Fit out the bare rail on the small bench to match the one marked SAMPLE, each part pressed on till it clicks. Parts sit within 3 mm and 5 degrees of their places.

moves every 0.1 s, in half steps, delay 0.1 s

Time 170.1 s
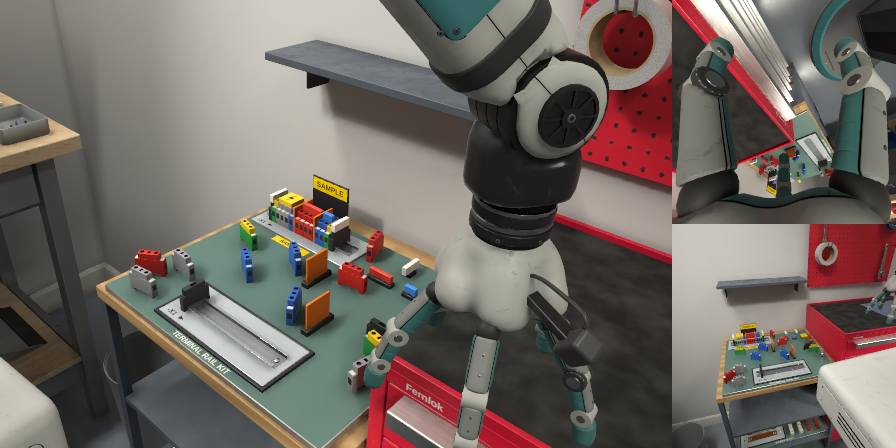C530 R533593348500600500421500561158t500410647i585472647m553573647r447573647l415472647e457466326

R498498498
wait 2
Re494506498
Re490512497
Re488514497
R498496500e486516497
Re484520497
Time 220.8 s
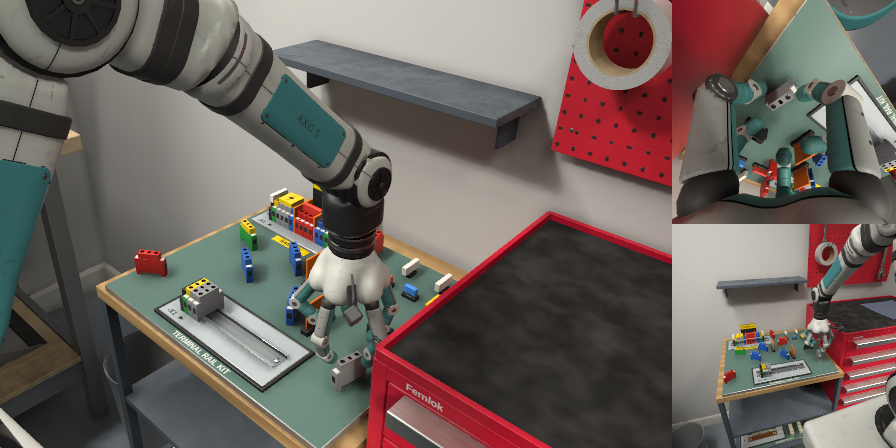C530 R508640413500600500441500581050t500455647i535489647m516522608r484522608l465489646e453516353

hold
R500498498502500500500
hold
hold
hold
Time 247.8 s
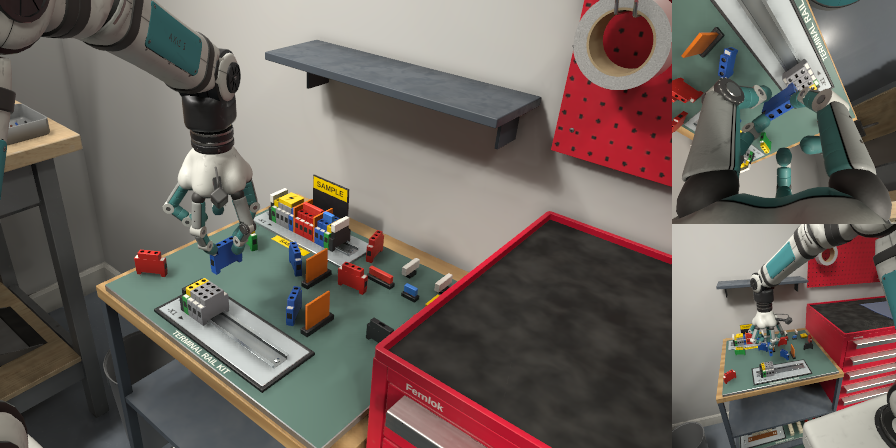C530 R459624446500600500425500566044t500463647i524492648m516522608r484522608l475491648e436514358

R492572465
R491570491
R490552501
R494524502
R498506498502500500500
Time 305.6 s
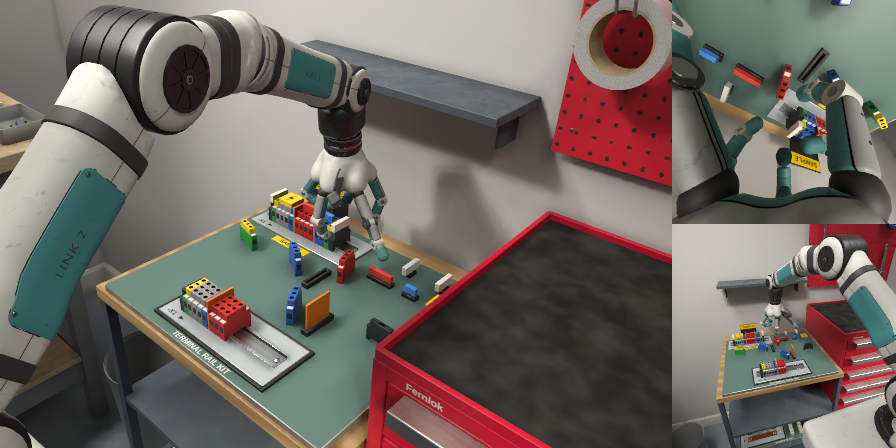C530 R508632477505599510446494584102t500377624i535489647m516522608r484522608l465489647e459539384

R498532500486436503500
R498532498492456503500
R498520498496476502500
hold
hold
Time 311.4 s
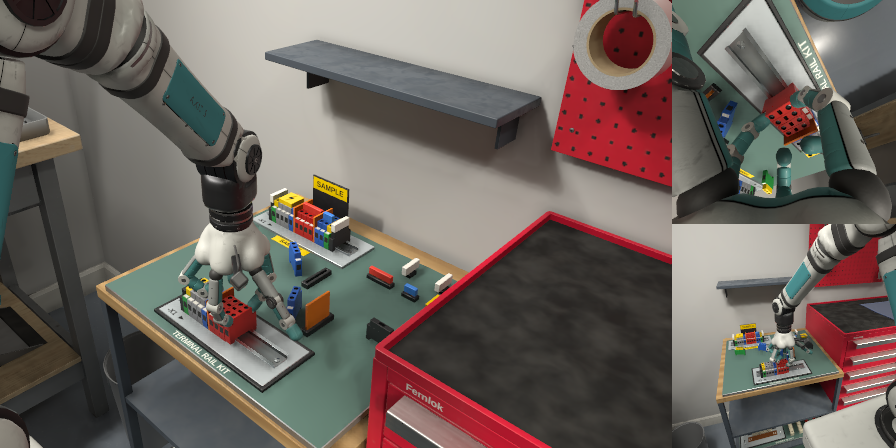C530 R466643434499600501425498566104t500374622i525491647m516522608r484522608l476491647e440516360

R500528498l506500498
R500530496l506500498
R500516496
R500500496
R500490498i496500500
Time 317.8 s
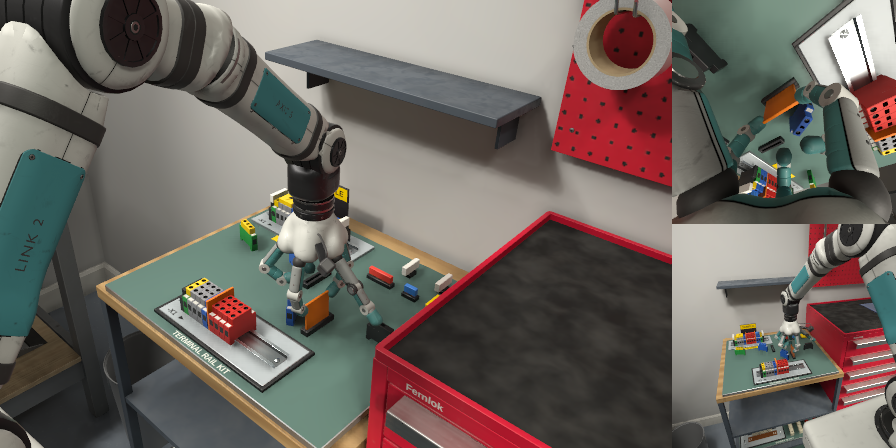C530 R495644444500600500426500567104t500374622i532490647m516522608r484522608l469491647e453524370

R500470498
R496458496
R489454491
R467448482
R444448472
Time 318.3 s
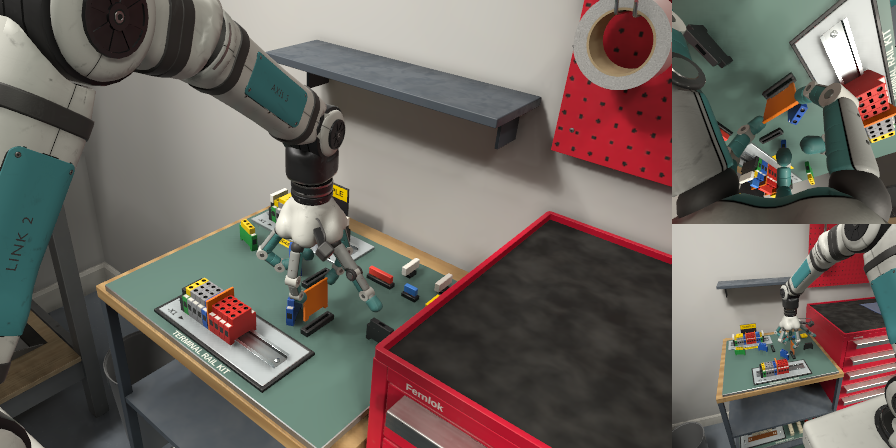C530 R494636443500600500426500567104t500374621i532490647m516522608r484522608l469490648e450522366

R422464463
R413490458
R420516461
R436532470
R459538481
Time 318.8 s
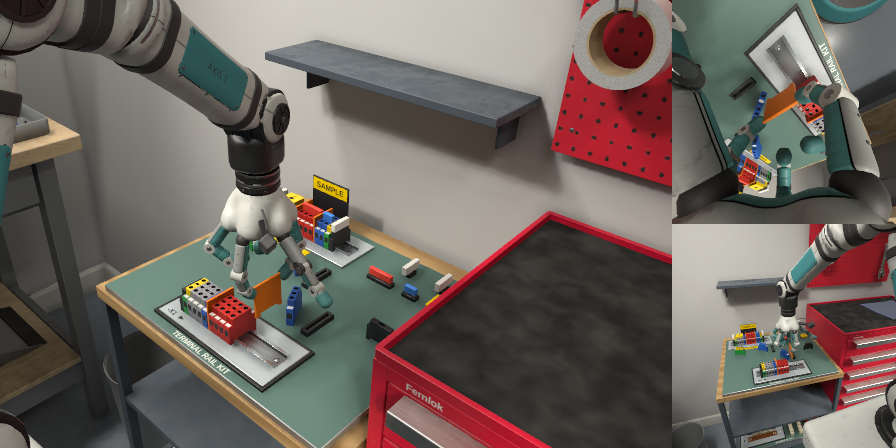C530 R475630434500600500426500567104t500374621i532490647m516522608r484522608l469490648e440514355

R476536492
R490522497
hold
R500498496
hold
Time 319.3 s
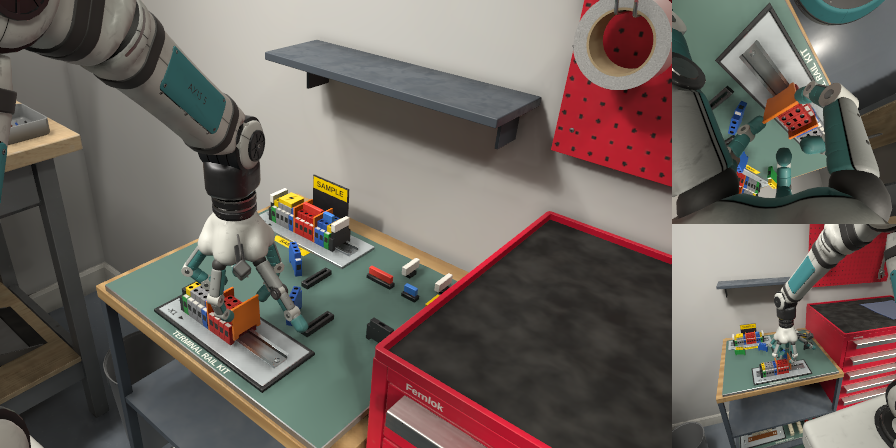C530 R468638432500600500426500567104t500374621i532490647m516522608r484522608l469490648e439514356

hold
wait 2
R498504502502500502500
R496508506504500502500
R496510504
R498510498
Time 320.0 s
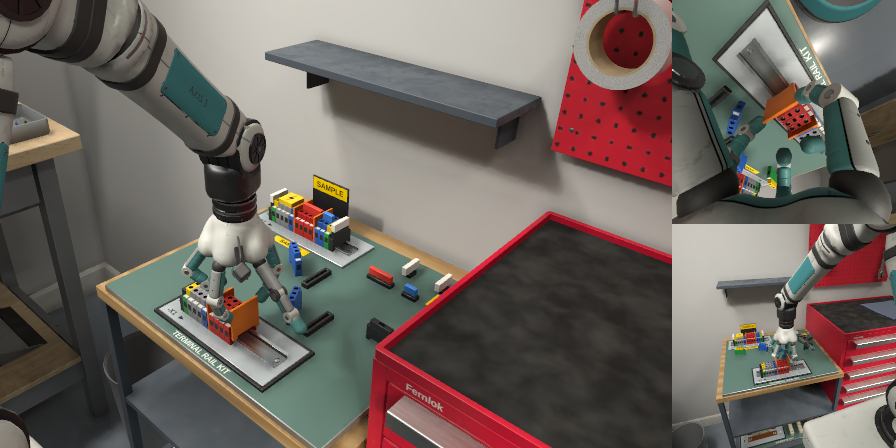C530 R468639433499600501426498567104t500374621i532490647m516522608r484522608l469490648e439514357

R500510496
R502508498
R500504498
hold
hold
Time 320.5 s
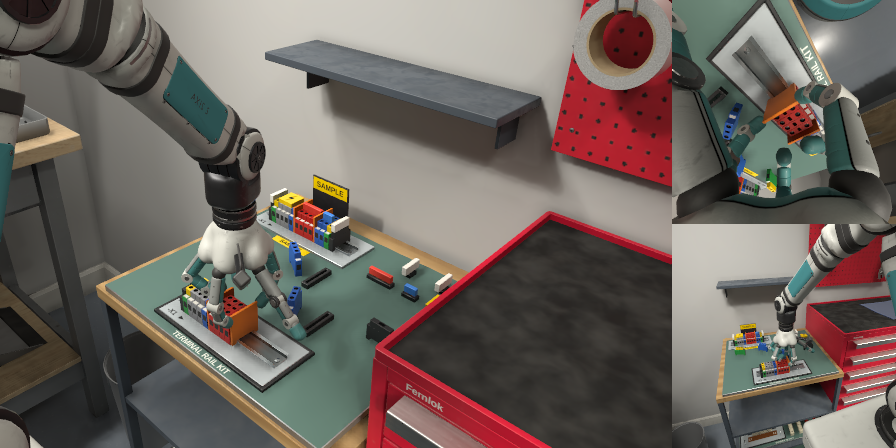C530 R468641433499600501426498567104t500374621i532490647m516522608r484522608l469490647e440515358

hold
hold
Ri505498500l495498500
Ri504499499
Ri504499499l496499499
Ri503499500l497499500
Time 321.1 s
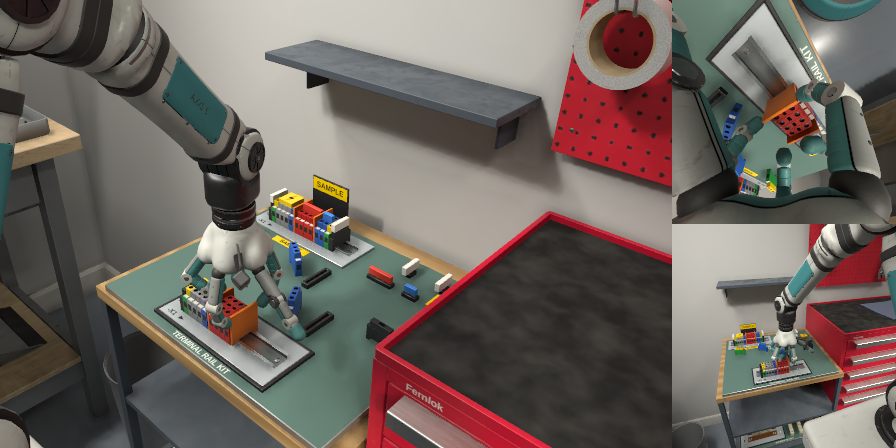C530 R468641433499600501426498567104t500374621i535489647m516522608r484522608l465489647e440515358

hold
Ri501499500l499499500
hold
hold
hold
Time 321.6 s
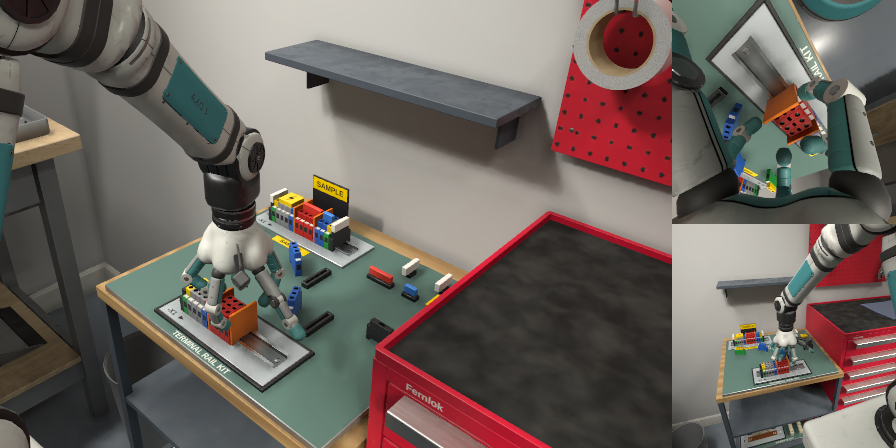C530 R468642433499600501426498567104t500374621i537488647m516522608r484522608l463488647e440515358

hold
hold
R500488498t500503503
R500480498
R502476496
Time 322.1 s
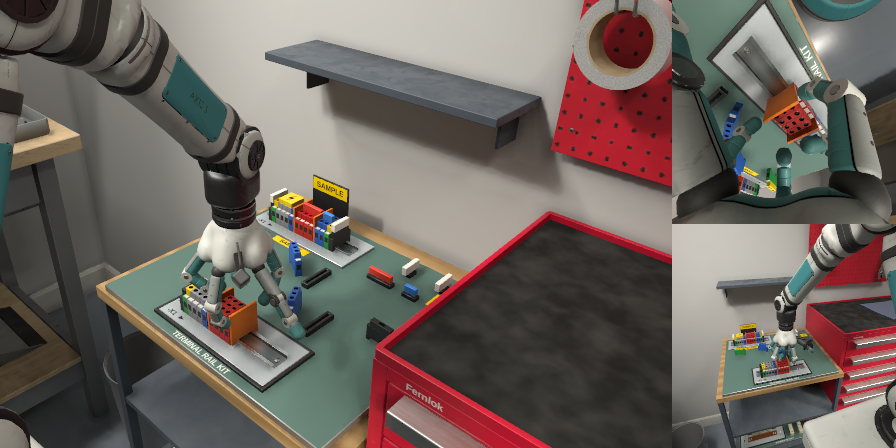C530 R468640433499600501426498567102t500377624i537488647m516522608r484522608l463488647e439514357

R502478494498500498500
R500486494496500498500
R500494498t500499499
R500498498
hold
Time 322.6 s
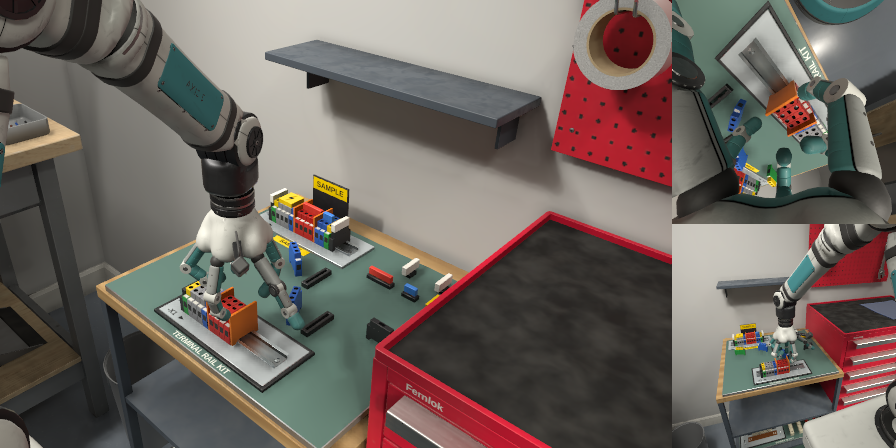C530 R468637433500600500426500567102t500377624i537488647m516522608r484522608l463488647e439514356

hold
hold
Ri488504500l513504500
hold
Ri488504500l511504499
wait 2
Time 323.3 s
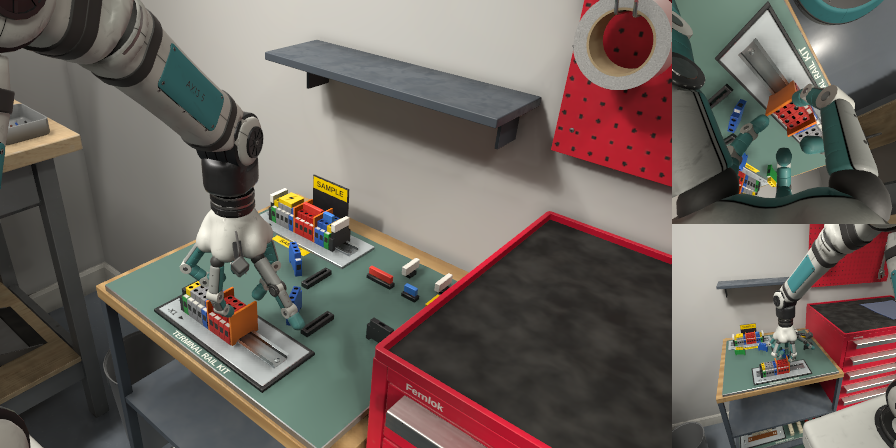C530 R468637433500600500426500567102t500377624i525492647m516522608r484522608l475492647e439514356

hold
Rl501500500
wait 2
R500502498t500497497
R500508498
R500514498t500498498
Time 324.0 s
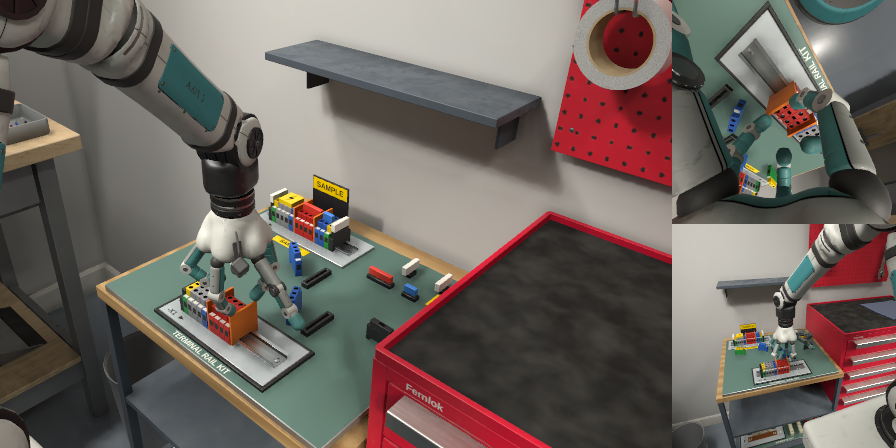C530 R468638433500600500426500567104t500374622i523492647m516522608r484522608l477492646e439514357

R500516496t500501501
R500520496
R500524496i502499501l499500501
R498520496t500499500i501499501
R498512496
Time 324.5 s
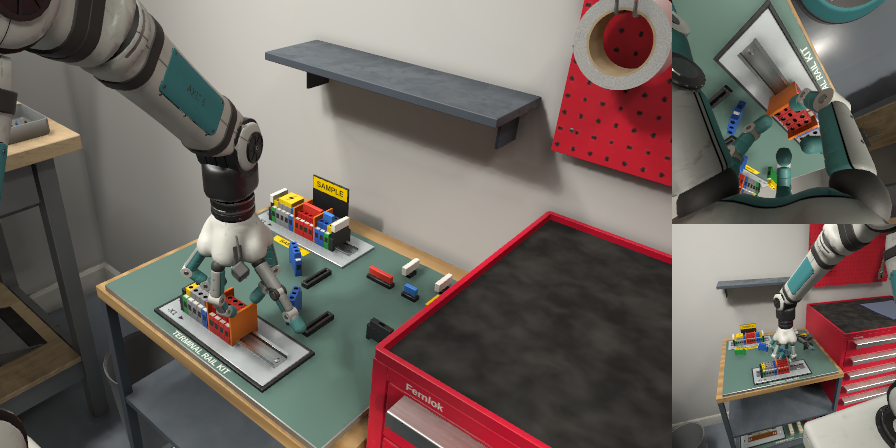C530 R468639433501600500426500567103t500375623i522493645m516522608r484522608l477493645e439514357

R498500496t500499499
R500488496t500501501
R500478496t500503502
R500474498t500501501
Rt500498498
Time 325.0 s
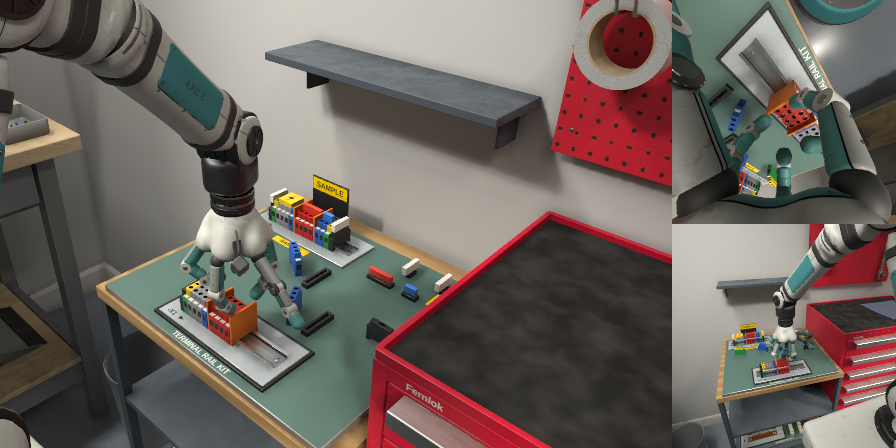C530 R468636433500600500426500567101t500378626i523492646m516522608r484522608l476493647e438514356

R500492498t500497497
Rt500498498
hold
Ri504499499l496498499
Rt500501501
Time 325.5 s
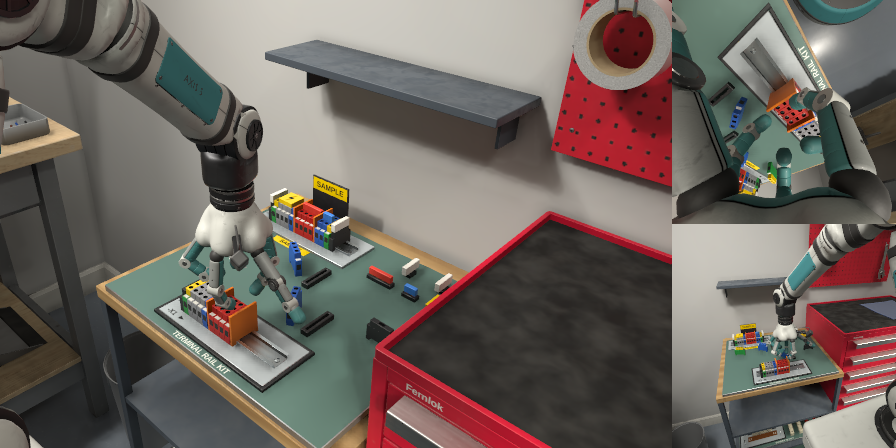C530 R468635433500600500426500567104t500374622i523492646m516522608r484522608l476493647e438513355

Ri504499499
Ri506498501l495498500
Rt500499499i506498501l494498501
Rt500499499i507498501l494498501
Rl495499501
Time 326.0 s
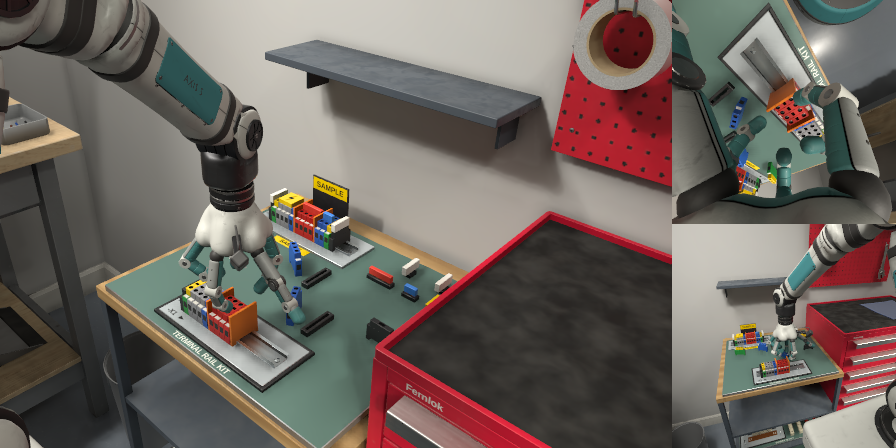C530 R468635433500600500426500567104t500374622i532490646m516522608r484522608l468489646e438513355

Rt500501501
hold
Rl499500500
Rt500499499
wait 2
R512492507500490500500t500503503
R527488520500478500500t500504503
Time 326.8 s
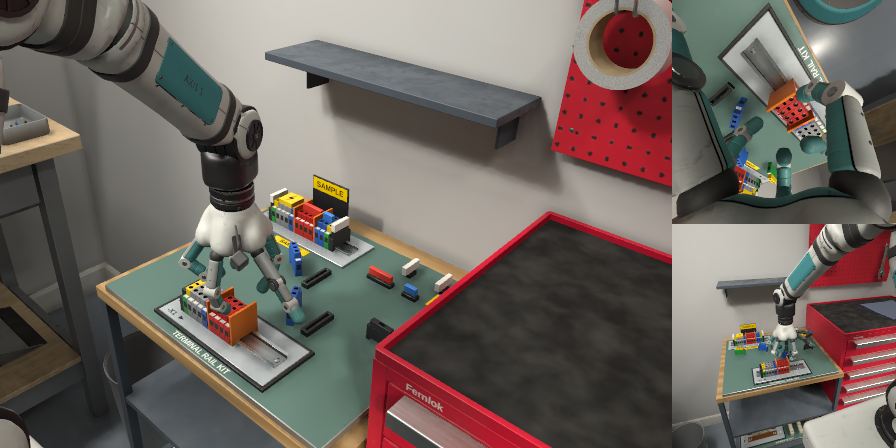C530 R468634433500600500425500567104t500374622i534489647m516522608r484522608l465489647e438513355

R546496537500462500500t500503502
R557508548500452500500t500499499
R559516550500450500500t500495496
R553518544502456500500
R540522531502468500500
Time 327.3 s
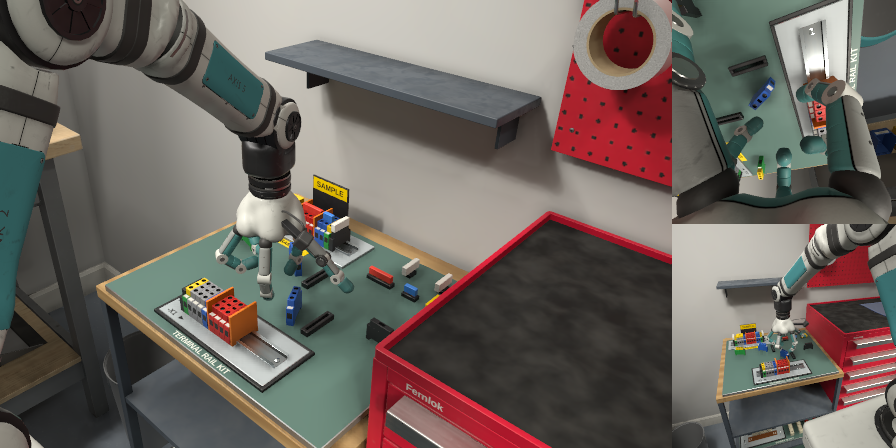C530 R481636445500600499406500534102t500376624i534489647m516522608r484522608l465489647e444519364

R525522520502478498500t500502501
R509514509
Rt500501500
R500496498500500500500t500497497
hold
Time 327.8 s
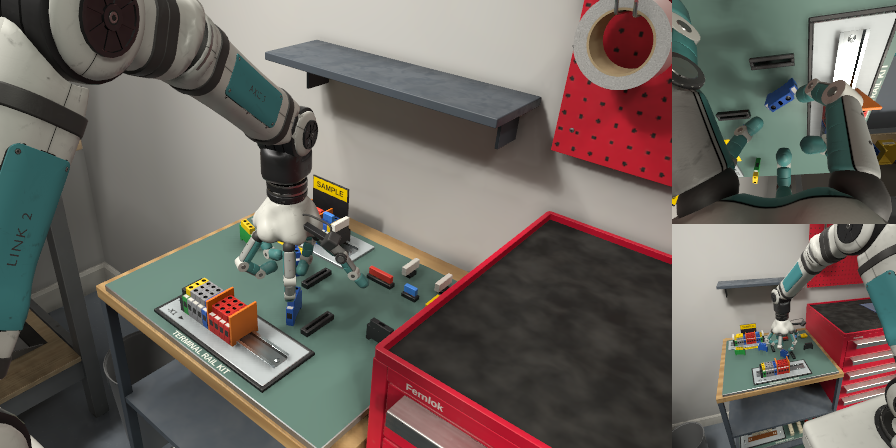C530 R485640449500600500402500521099t500382628i534489647m516522608r484522608l465489647e448523370

hold
hold
R500508496t500497497
R500518496
R500524496t500497497
R500520496t500497497
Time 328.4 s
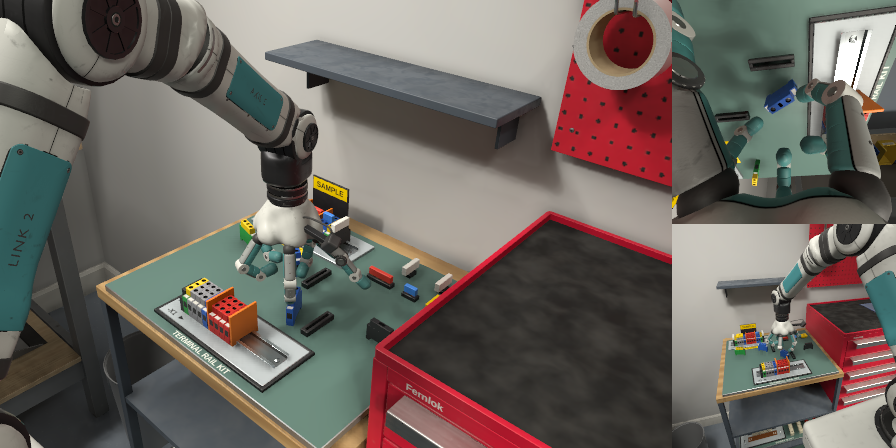C530 R485642449500600500402500521101t500378625i534489647m516522608r484522608l465489647e449524372

R500510498t500497497
R500502498t500497497
hold
Rt500499500
Rt500501501i496501501l504501501
Rt500501501
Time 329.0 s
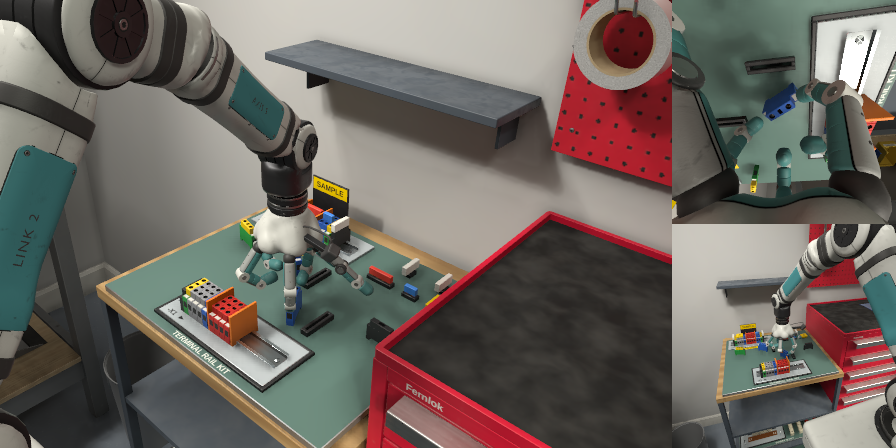C530 R485645448500600500402500521104t500374622i534489647m516522608r484522608l465489647e449525372

Rt500501501i496501501l504501501
Rt500503502i496501501l504501500
Rt500502501i495502500l505502500
Rt500498498i495502500l506502500
Rt500497497i494502499l506502499
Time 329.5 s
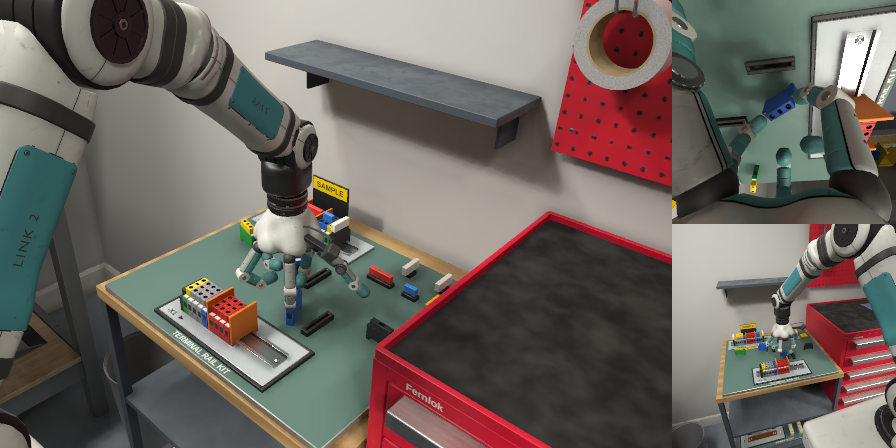C530 R485645448500600500402500521099t500381628i529490648m516522608r484522608l471491648e449525372

Rt500497497i494502499l506502499
Rt500497497i493502498l507502498
Rt500497497i492502497l508502497
Rt500497497i491502496l509501496
Rt500498498i490501496l510500496
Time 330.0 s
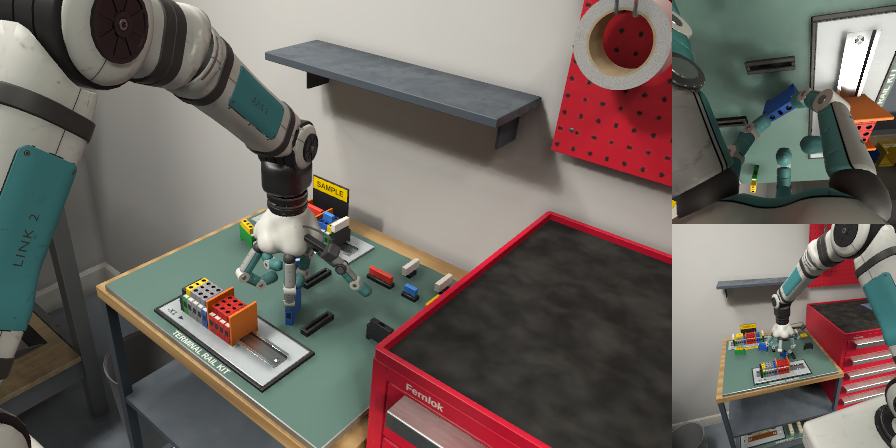C530 R485645448500600500402500521103t500376623i525493648m516522608r484522608l475493648e449525372

Ri490500496
R498494496500502500500i490499496l510499496
R495478490500508500500
R487462477502516500500
R469454454502532500500
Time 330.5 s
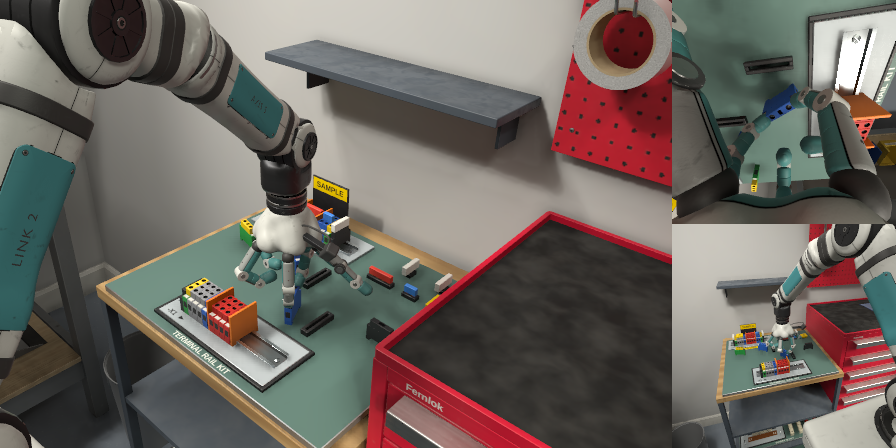C530 R484642447500600500403500525104t500374621i525492648m516522608r484522608l475492648e447522369

R454456433500548500500
R447470426500556500500
R448488432500552500500
R461512457498536502500
R477526482498518502500
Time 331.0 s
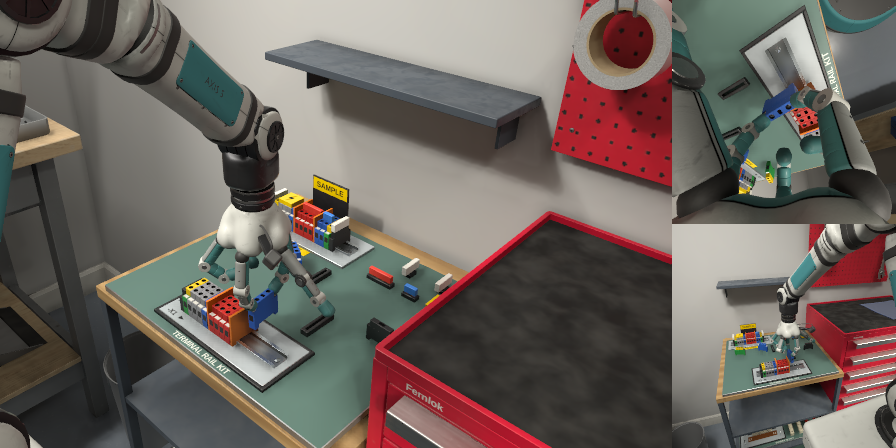C530 R472635431501600501422500563104t500374621i525492648m516522608r484522608l475491648e439513355

R490522495
R498506496500502500500
R500498496
hold
hold
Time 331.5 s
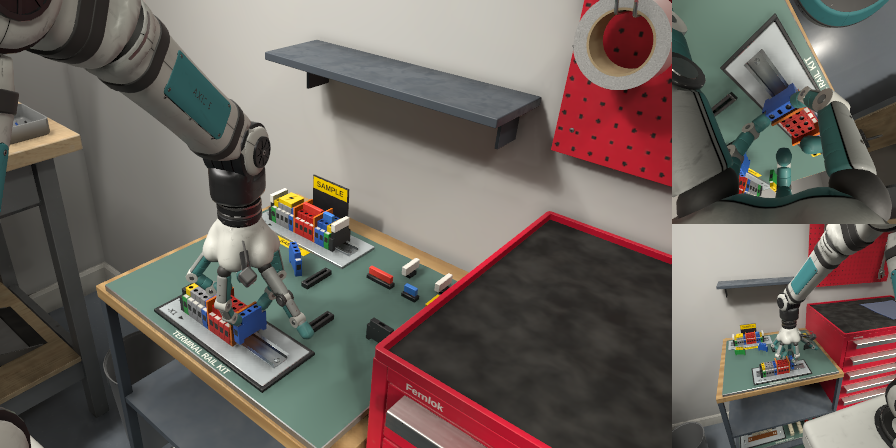C530 R470639430500600500426500567104t500374621i525492648m516522608r484522608l475491648e439514356

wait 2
R498504502500498502500
R494512506500496502500
R494514504
R498512500
R500512498
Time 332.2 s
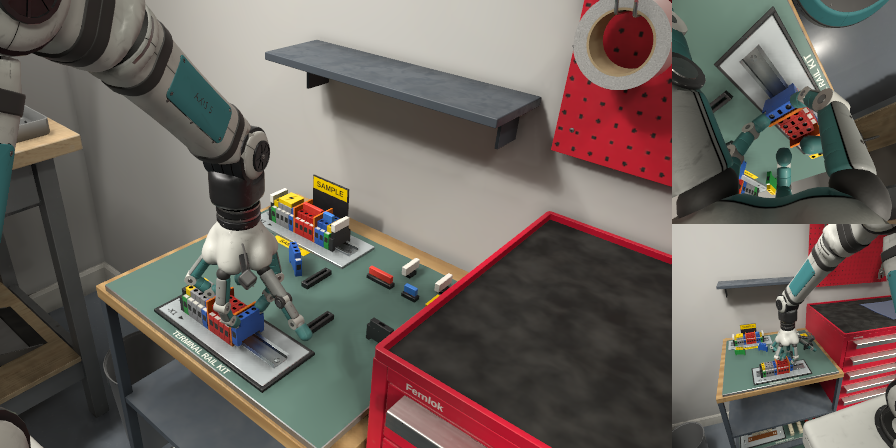C530 R469641431499600499424500566104t500374621i525492648m516522608r484522608l475491648e440515358

R500516498
R500518498
R500522496i494500498l506500498
R500528496
R500530496
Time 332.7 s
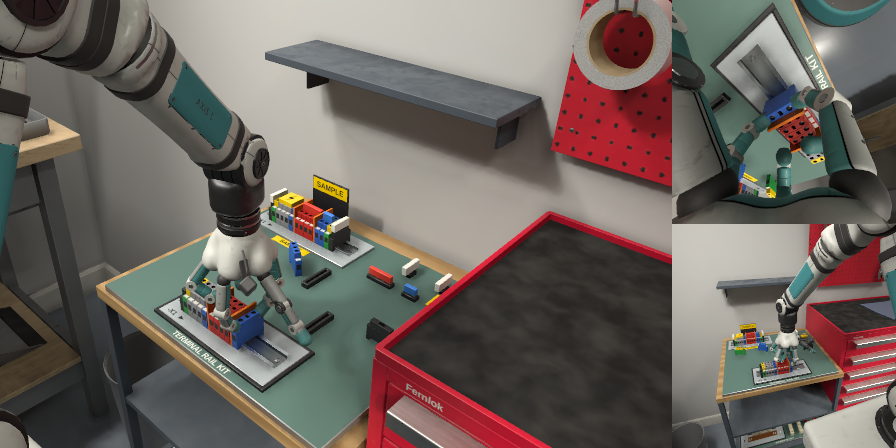C530 R469644432500600500424500566104t500374621i525492647m516522608r484522608l476492647e441516360

R498518496
R498502496
R500490496l506500499
R500482496
R502474494
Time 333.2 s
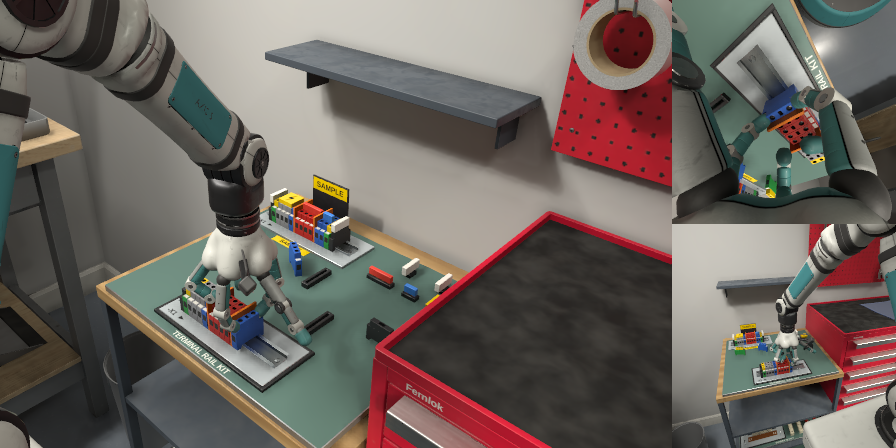C530 R469643431500600499424500566104t500374621i525492647m516522608r484522608l475491647e440515359

R507468492
R504478494
hold
hold
hold
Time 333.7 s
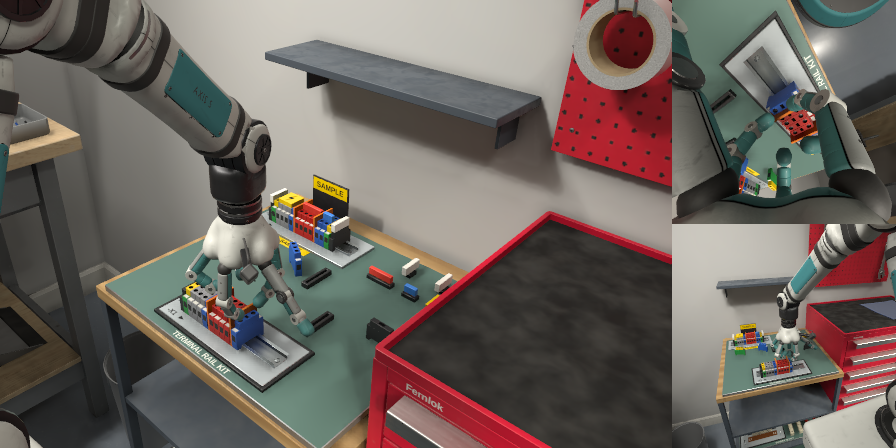C530 R470638431499600500424500566104t500374621i519492646m516522608r484522608l481492645e440514356

hold
Ri505500500l495501500
hold
Rl496500500
Ri505499500l495499500
Ri505499500l495498500
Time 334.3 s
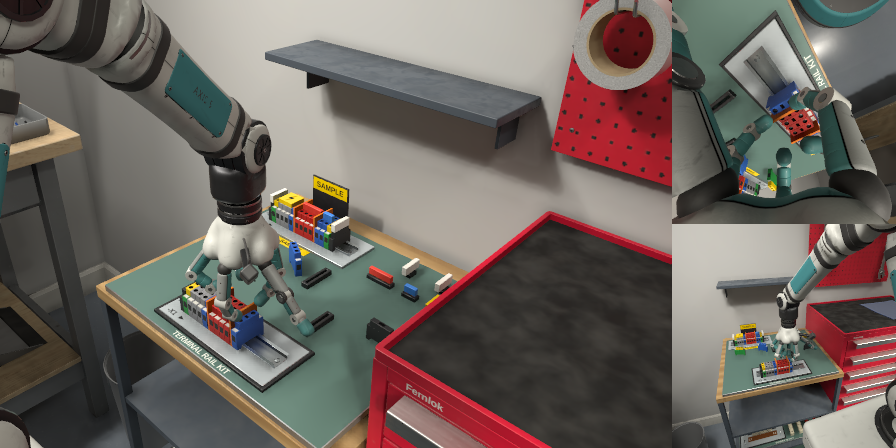C530 R470638431499600499424500566104t500374621i523492646m516522608r484522608l477493645e440514356

Ri506499500l494498501
Ri506498501l494498501
Ri507498501l493498501
Rl494498501
hold
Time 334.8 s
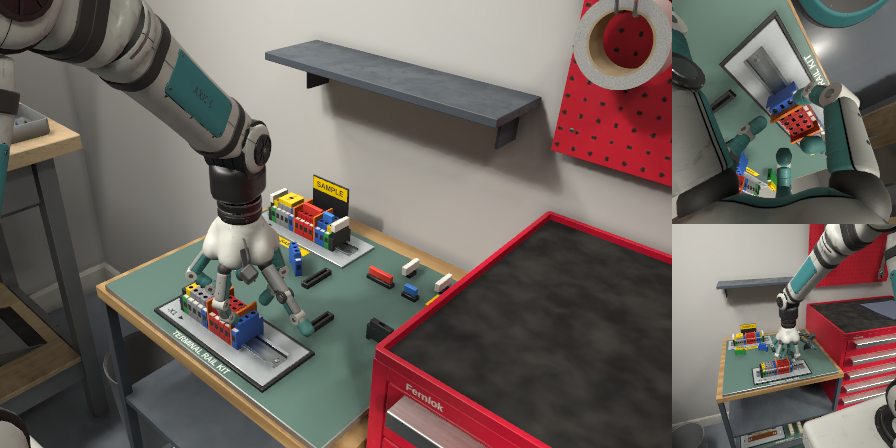C530 R470638431499600499424500566104t500374621i531490646m516522608r484522608l469490646e440514356

hold
R504478506502494500500t500503503
R507460520502486500500
R516464553500468500500
R524484586500450500500
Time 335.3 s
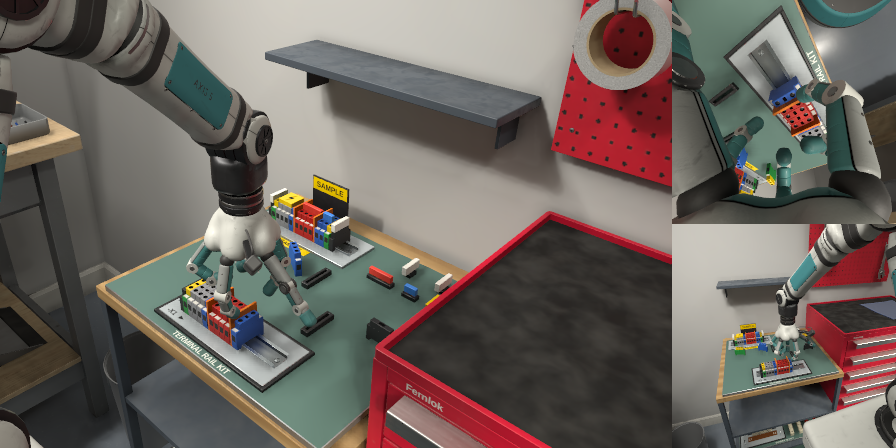C530 R471635433499600500421499562102t500377624i534489646m516522608r484522608l466489647e439514355

R531502604500440500500t500499499
R533508606500438500500
R531510606502438498500
R529510606502438498500
R527512600502442500500
